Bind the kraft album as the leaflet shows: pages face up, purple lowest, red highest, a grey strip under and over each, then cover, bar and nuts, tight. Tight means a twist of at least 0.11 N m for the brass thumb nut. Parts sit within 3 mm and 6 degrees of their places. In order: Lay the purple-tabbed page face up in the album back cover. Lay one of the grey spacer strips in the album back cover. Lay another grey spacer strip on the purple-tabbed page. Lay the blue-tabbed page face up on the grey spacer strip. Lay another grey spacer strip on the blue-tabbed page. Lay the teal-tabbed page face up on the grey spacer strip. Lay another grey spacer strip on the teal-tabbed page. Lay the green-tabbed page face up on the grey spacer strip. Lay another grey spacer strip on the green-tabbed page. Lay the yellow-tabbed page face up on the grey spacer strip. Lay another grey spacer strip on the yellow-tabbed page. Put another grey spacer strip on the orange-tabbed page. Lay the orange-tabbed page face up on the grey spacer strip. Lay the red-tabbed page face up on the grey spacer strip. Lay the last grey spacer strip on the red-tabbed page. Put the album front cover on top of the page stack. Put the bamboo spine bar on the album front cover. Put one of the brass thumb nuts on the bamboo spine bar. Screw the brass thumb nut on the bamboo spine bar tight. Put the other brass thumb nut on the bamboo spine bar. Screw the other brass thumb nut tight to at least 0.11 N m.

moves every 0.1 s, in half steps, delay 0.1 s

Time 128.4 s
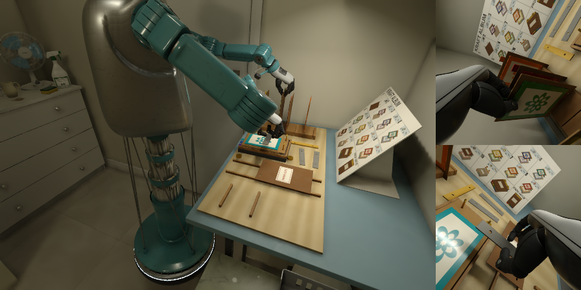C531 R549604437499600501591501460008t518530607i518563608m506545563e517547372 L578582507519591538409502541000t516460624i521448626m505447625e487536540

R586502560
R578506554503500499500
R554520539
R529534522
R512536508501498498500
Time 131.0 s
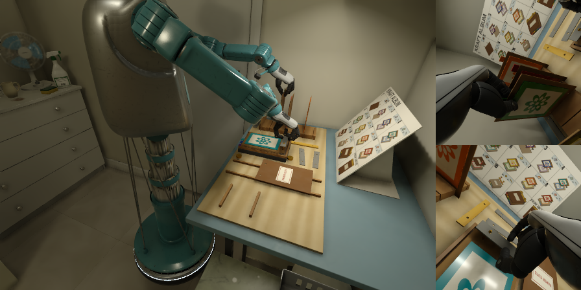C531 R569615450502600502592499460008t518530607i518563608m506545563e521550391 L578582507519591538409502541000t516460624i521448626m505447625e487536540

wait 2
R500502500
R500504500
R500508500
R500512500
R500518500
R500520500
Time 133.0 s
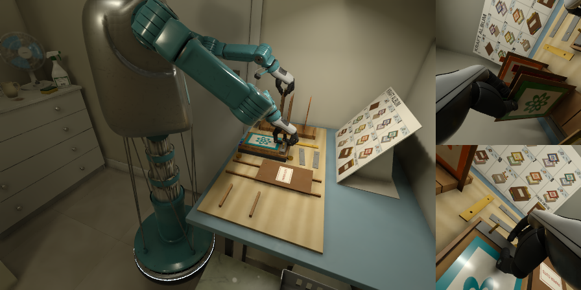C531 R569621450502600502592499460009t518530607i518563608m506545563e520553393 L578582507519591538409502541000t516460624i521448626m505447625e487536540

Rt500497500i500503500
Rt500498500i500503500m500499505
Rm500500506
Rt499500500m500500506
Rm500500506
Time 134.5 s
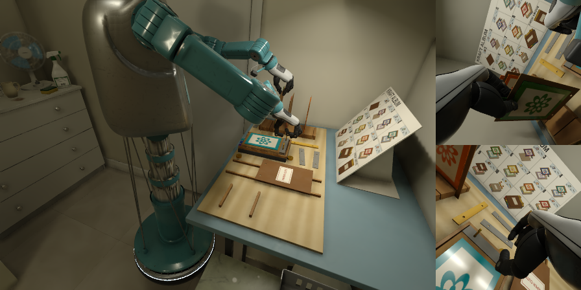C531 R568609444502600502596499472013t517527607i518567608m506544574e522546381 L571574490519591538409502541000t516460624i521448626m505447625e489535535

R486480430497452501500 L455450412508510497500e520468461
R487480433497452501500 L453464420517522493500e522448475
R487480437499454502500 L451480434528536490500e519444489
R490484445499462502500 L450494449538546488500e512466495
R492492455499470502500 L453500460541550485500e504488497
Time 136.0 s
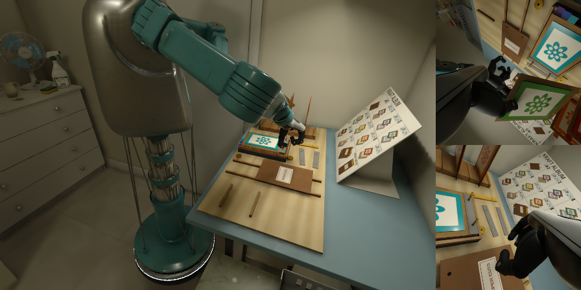C531 R564605420500600500595500531013t517527607i518567608m506544574e512530350 L543571459592528526490452587000t516460624i521448626m505447625e494519534

L478542511544554484500e483522538
L480544512544556484500e478530543
L483542516543556482500e478524543
L486542518543554482500e478522538
R500500500 L488542519542552483500e485504528
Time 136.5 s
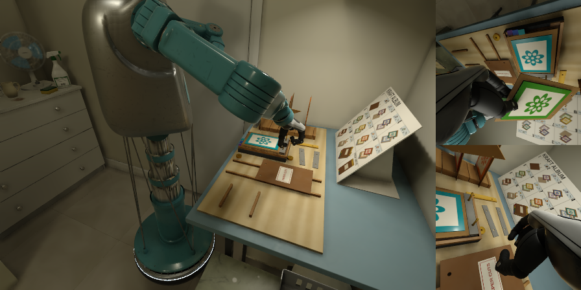C531 R564605420500600500595500531013t517527607i518567608m506544574e512530350 L538581460598511485518421559000t516460624i521448626m505447625e490523543

L490542520542552483500e493490519
L492542520540550484500e498482513
L494542520537546485500e503480504
L494540520533542488500e504484500
L495540518531540489500e503492499
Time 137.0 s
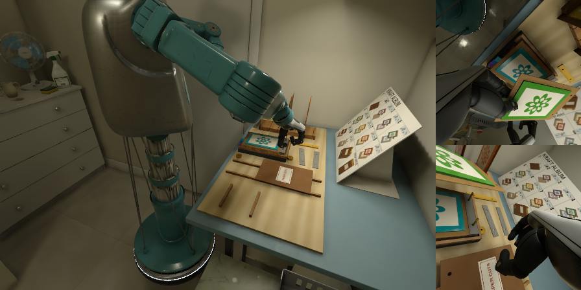C531 R564605420500600500595500531013t517527607i518567608m506544574e512530350 L534592464584510446523404517000t516460624i521448626m505447625e488521548

L496536516526534489500e501498498
L496528512522528491500e502500496
L496522507517520493500e502500496
L500514504512512495500e501500498
L501506503506506496500
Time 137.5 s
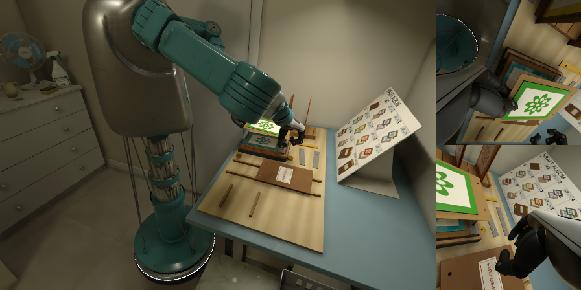C531 R563605420500600500595500531013t517527607i518567608m506544574e512530350 L533601467566518427514402489000t516460624i521448626m505447625e489521548

hold
hold
R500492500 L499508502496498507500
R504486502 L497516501494498512500e496508503
R517490506500508500500 L498514499495498511500e495512504
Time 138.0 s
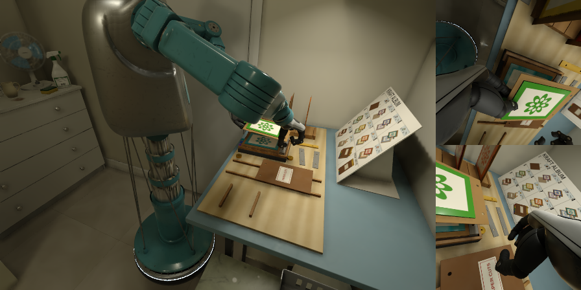C531 R564604420500600500595500531013t517527607i518567608m506544574e512530350 L532603467565520426516402488000t516460624i521448626m505447625e489521548

R529500513500518500500 L500508500e495512504
R546516519500528500500 L502506501e496510503
R560528524500536500500 L502506501
R569538528500540500500 L500508500
R572540530498542499500 L500508500
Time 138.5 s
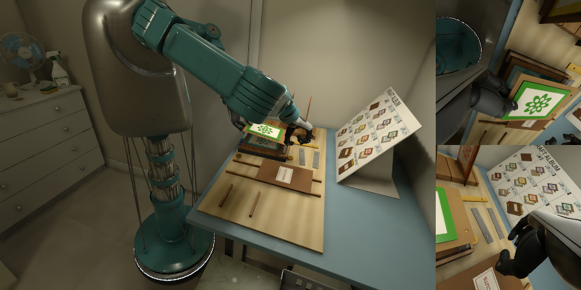C531 R573606424499600500599500513013t517527607i518567608m506544574e517535358 L532605467565521427520402490000t516460624i521448626m505447625e488523548

R574540531499542497500e532534595 L500506500
R572540530499542497500e529528601
R570538529499540497500e524524607 L500502500
R565536527501538498500 L499502502
R554532521501532498500 L498502499
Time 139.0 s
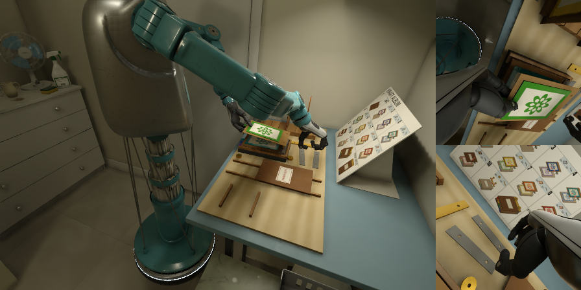C531 R593617432499600500596501473013t517527607i518567608m506544574e525544389 L533606467565520427520402490000t516460624i521448626m505447625e488525548

R539530516498524499500
R522524509498514499500 L499502497
R507520504
L500502500
R501506498 L501502503
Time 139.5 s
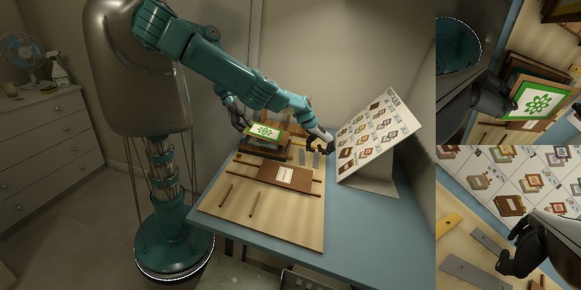C531 R600624435499600500591501459013t517527607i518567608m506544574e525546403 L532607467565520427520402490000t515460624i521448626m505446625e488525548

L501506503
L500508500
L498506499
hold
hold
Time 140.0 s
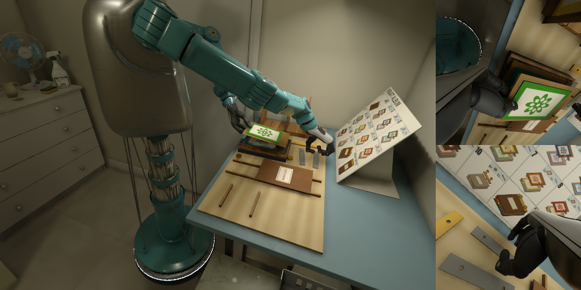C531 R600624435500600500591500459013t517527607i518567608m506544574e525546403 L532608467565520427520402490000t515460624i521448626m505446625e487526548

hold
R500506500 L500502500
R500516500 L500504500502500501500t507463479i497528485m500513493
R499522502 L502506501503500504500e502500496
R501524503 L502508501502500505500e502500496
R500522500 L502510501502500505500t506463478m498515491e503500495
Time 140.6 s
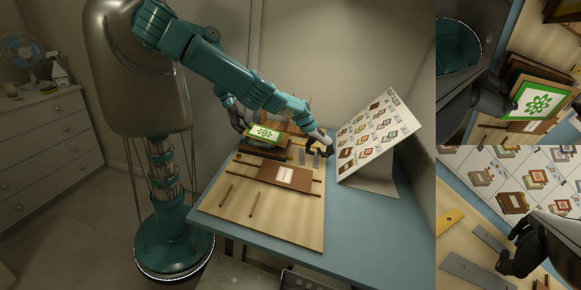C531 R600627435500600500591500459013t517527607i518567608m506544574e524547406 L533609467564522427521403489000t516460624i521448626m507447625e488526547

R499518502 L502508501502500505500e505498491
R500514500 L500506500503500504500e504498493
R500510500 L500504500e502500496
L500504500501500503500e501502498
hold
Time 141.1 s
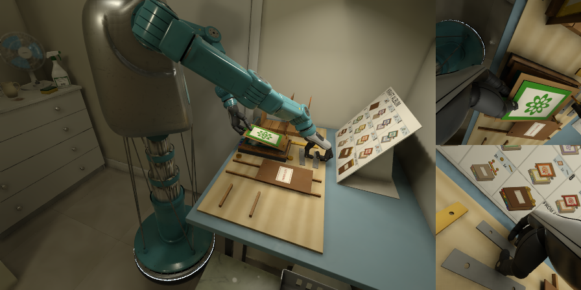C531 R600631435500600500591500459013t517527607i518567608m506544574e523548412 L533611467564525427524404488000t516460624i521448626m507447625e488526546

Ri499500500
hold
hold
Rt501505500i501495500 Lt503480492i498515494m498508496
R498500499 Lt499500500i500501500m500501500
Ri500495500 Lt500501500i501499500m501499500
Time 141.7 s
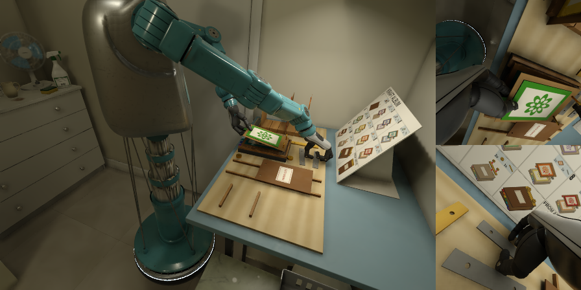C531 R600631435500600500591500459011t517528607i517566608m506544574e523548412 L533611467563526427525404488000t516460624i521447626m506447625e488526546

Rt500498499i500499499 Lt501501500i501499500m501498500
Rt500500498i501497498m500500499 Lt501501499i500498499m501498499
Rt500503498i501496498m500500497 Lt500502499i500498499m500498499
Lt500506500i500490499m500494500
Rt500504499i500496499m500500497 Lt499505501i500492500m498494501
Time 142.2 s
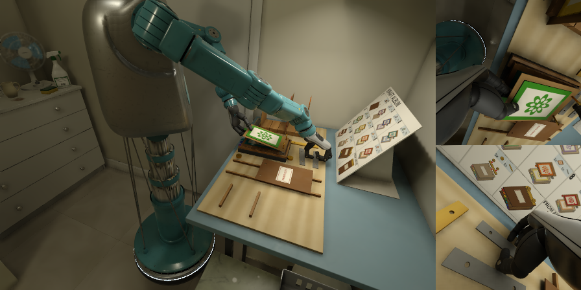C531 R600632435500600500591500459008t518530606i518563607m506544572e523548411 L533611467563526427525404488005t516464623i521444626m507443624e488526546

Rm500500497 Li500496500
Rm500500497 Lm498499500
Rm500500497
L500500500502500501500m499500500
Rm500500497 L498500499504502505500e506488492
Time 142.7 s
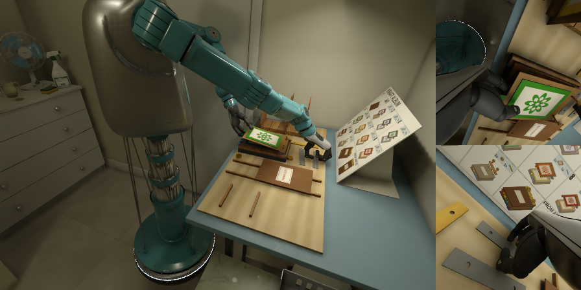C531 R600631435500600500591500459008t517530607i518563608m506544568e523548411 L533611467563526427525404488016t515468625i521438625m505438625e489526546

L498500499508502506500e513480484
Rm500500497 L498500499511502510500
L498500499514502512500e522462466
R500498500 L497500501515502514500
R500494500m500501499 L492502503515502514500e520458461
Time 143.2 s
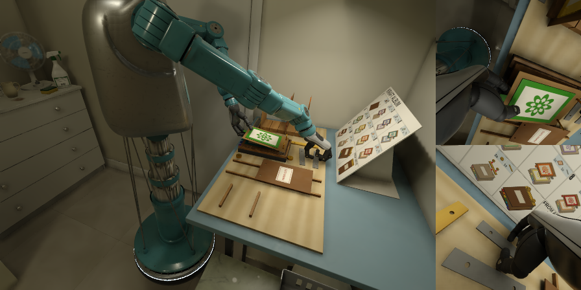C531 R600631435500600500591500459008t517530607i518563608m506544564e522548412 L532612467560537429532408479016t515468625i521438625m504437626e493518539

R500488500 L487500504514502512500e514468473
R501480498 L480500508511502510500e505484489
R500474500 L474500511506500505500e496500512
R500474500 L466498514e486518536
R500478500 L460482517e476518560
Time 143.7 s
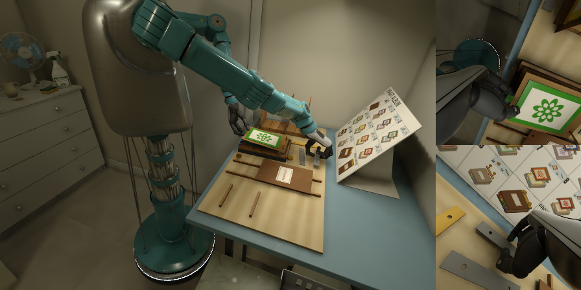C531 R600627435500600500591500459009t518530607i518563608m506545563e524547405 L527612469556548432539413470016t515468625i521438626m504437626e494515539

R500484500 L458454521497498501500m500501500e467506577
R500490500 L470438518491486504500e464502574
L496436512481466506500
L520442508473452509500
L530446507468446510500
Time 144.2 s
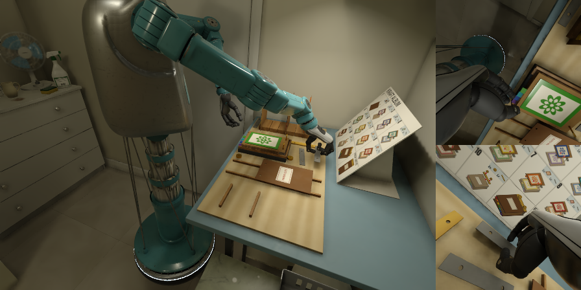C531 R600624435500600500591500459009t518530607i518563608m506545563e525546403 L521601473562546436544413480015t515468625i521438626m504438626e487517553

L531448509467444512500
L529450513467442512500
L526452515468442510500
L524452519466442509500
L521454520466442509500
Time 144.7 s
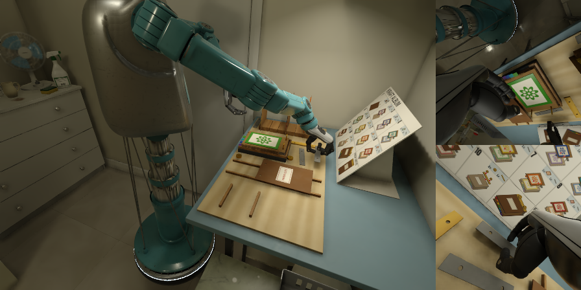C531 R600624435500600500591500459009t518530607i518563608m506545563e525546403 L530586478586538465550421535015t515468625i521438626m504438626e477524564

L519456523465442511500
L520458526467442512500
L518462530467440512500
L520464531465440511500
L522468532465440511500
